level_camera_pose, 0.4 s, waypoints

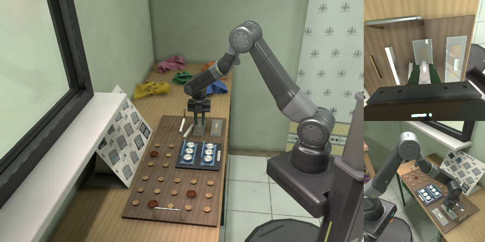R 48 888 1385, 0 100 0, 99 0 -16, 24. Base. Camera 938, -3 53 84, 100 5 0
R512722596500600500599500484024 B500500500

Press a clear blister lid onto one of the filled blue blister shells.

R512725596500600500599500484000
